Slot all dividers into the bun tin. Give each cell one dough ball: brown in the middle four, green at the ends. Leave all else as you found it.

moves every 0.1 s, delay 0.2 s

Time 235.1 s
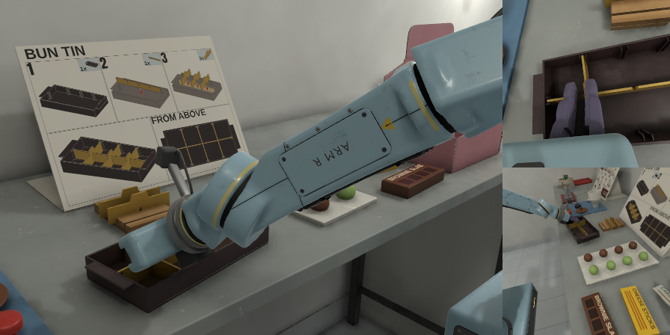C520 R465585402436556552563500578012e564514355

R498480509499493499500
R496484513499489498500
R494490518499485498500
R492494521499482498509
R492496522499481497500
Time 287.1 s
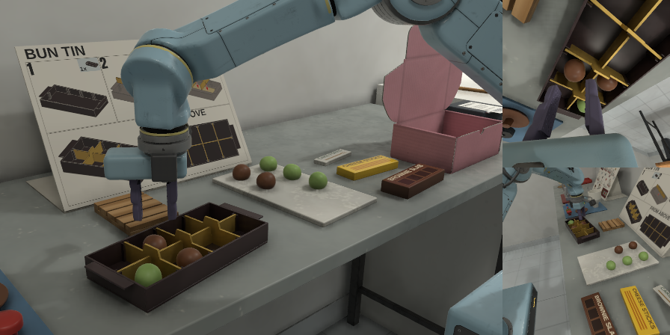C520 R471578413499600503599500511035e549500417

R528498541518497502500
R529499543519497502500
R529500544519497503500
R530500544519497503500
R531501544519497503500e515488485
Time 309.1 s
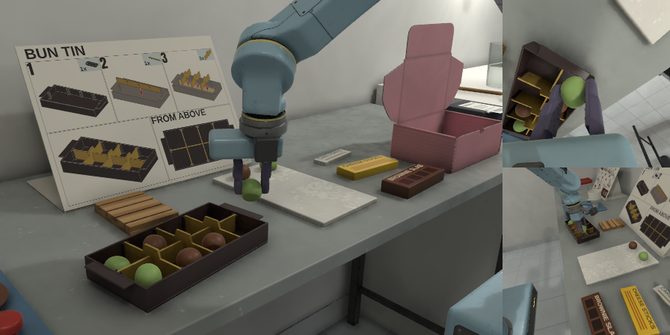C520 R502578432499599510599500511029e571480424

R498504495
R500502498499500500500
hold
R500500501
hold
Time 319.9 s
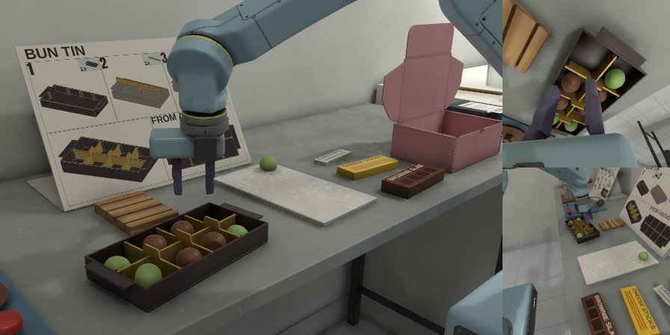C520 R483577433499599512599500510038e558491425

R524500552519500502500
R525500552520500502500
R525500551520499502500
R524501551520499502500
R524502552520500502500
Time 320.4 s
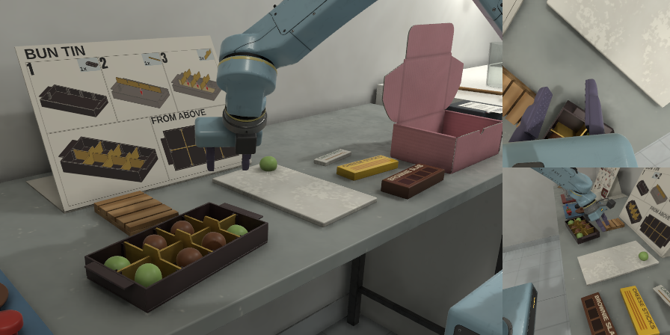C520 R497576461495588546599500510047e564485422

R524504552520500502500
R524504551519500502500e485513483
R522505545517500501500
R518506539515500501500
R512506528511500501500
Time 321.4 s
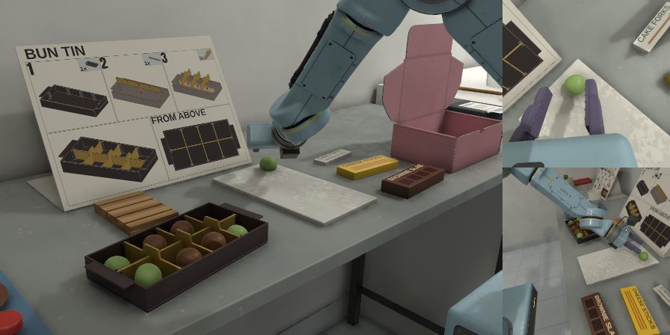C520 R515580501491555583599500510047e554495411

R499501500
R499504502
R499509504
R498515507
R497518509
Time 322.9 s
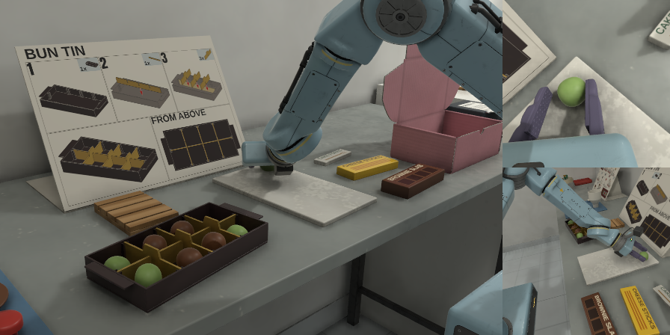C520 R513590506492555583599499510041e546504414

hold
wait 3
R500497500500500501500
R500493500
R500486497499500500500
R498480492497500500500
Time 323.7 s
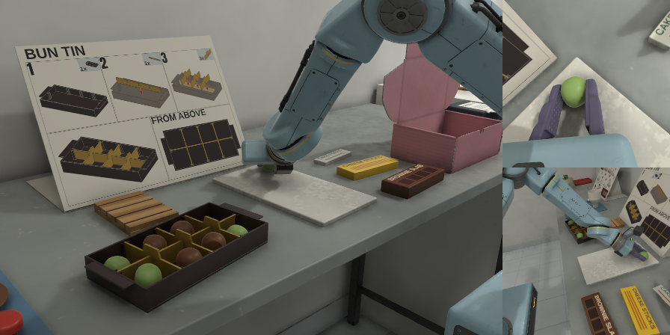C520 R512589506491555583599500510029e547503414

R494478483493500500500
R490481474489500499500
R487487464486500498500
R484492456483500498500
R483496453481500498500
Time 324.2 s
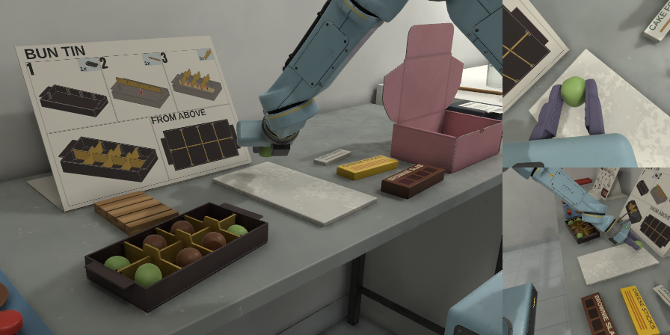C520 R509579496492565576599501510029e557491417

R483497452480500498500
R483498452480500498500
R483499452480500498500
R483501452480500498500
R483501452480500498500
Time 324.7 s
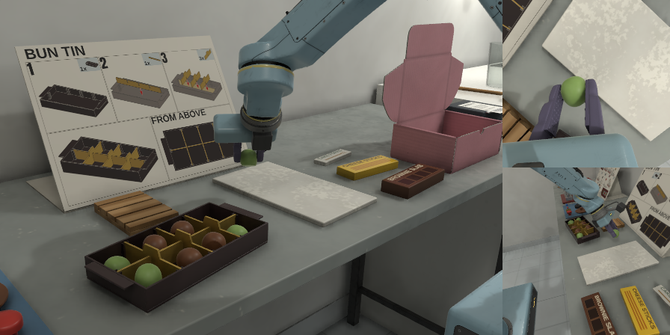C520 R501577470495588548599500510029e566484425

R483502451480500498500
R483502452481501498500
R485504457483501498500
R487506465485500499500
R491507476490500499500
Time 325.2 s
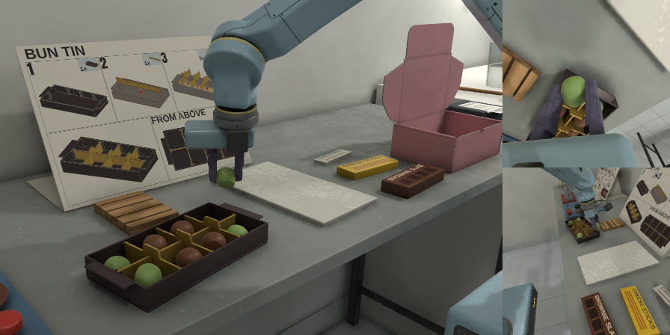C520 R491577442499599511599500510029e564487430

R495506486494501499500
R498504493
R499501499499500500500
hold
hold
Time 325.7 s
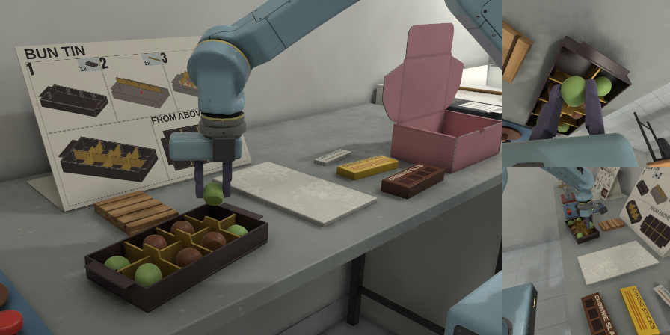C520 R489580434500600501599500510029e561489431

R500505500
R499510500
R499515501
R499518501
R499519500
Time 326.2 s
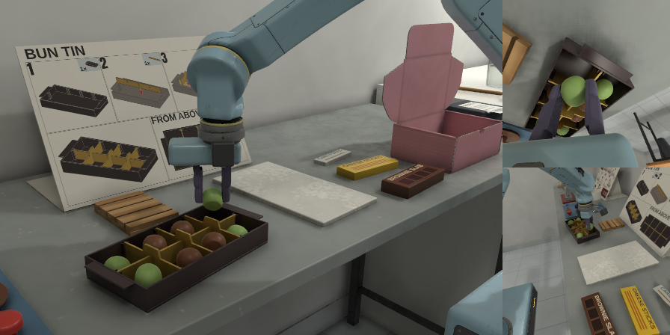C520 R488583435500600500599500510029e559491432

R500517500
R500513500
R500507500499500500506
hold
R500501500
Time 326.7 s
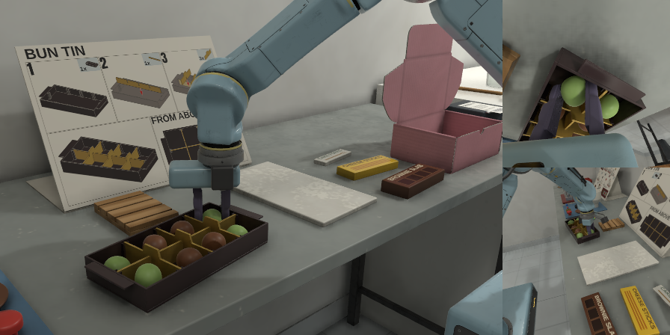C520 R488591435500600500599500510029e556494433

hold
R500500500
hold
hold
hold
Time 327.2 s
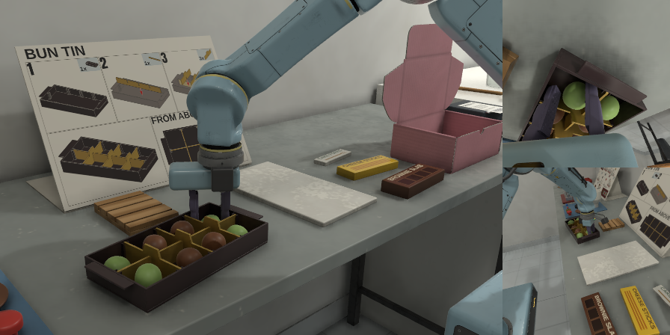C520 R488591435500600500599500510035e556494433

R500496500
R500490500
R501481500
R501475500501500500500
R500473500
R499475501502500500500
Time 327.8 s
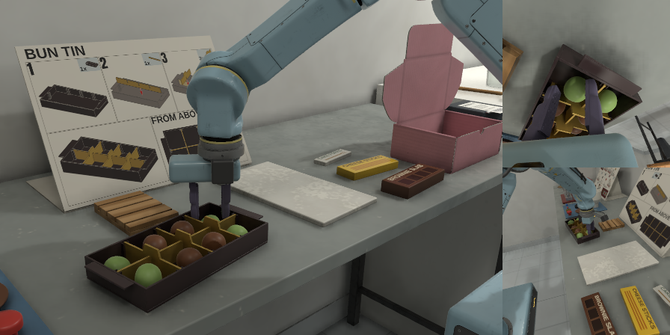C520 R488587435500600500599500510035e558492433

R499480503506499500500
R499484504509497501525
R498486506513495501500
R498486508516495502500e503494477
R497485507518495503500
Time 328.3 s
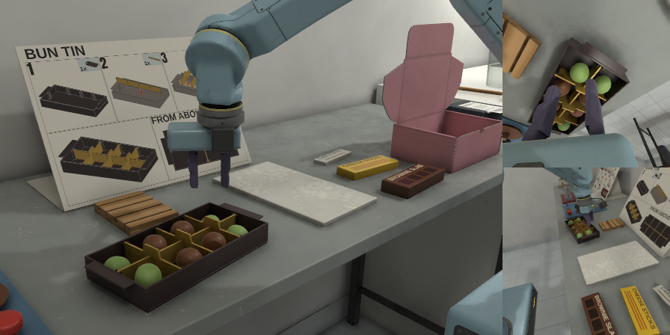C520 R488575436499600508599500512035e562487429

R497485507518494503500
R496486509518494504500
R496487508518494504500
R497487507518494504500
R496488507518494505500
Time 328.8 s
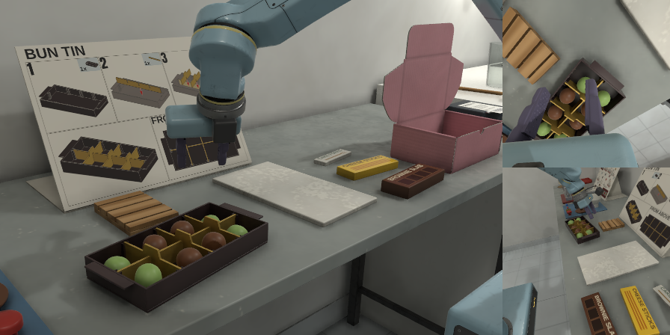C520 R486567440491592538597500522057e565484418

R497488507517494506500
R497489507517494505500
R497491506516495505500
R497493504513496505500
R498494503509497503500
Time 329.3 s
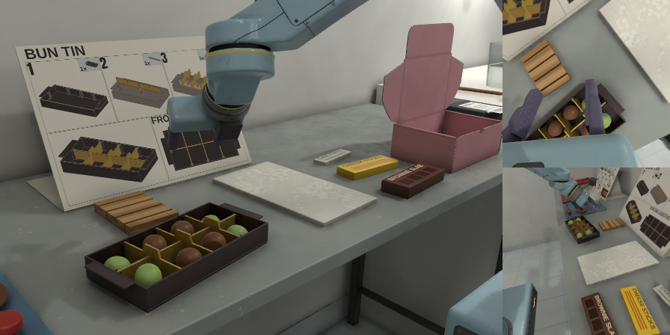C520 R485560444478573564594500533060e567482408

R498496503506498502500
hold
hold
hold
hold
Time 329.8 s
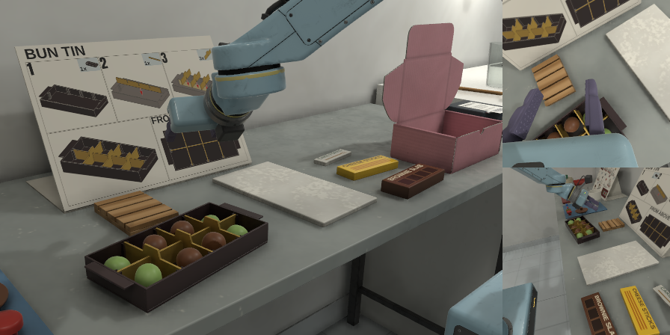C520 R483558446471561573593500538060e568483403

hold
hold
hold
hold
hold
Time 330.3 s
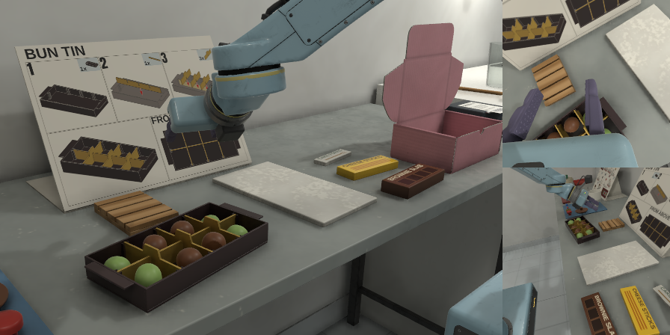C520 R483558446471561573593500538060e568483403

hold
hold
hold
hold
hold
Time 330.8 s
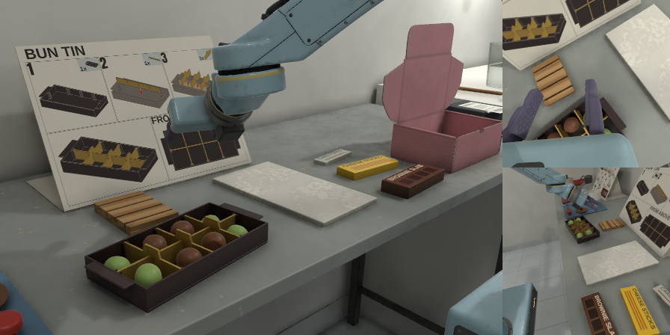C520 R483558446471561573593500538060e568483403

done
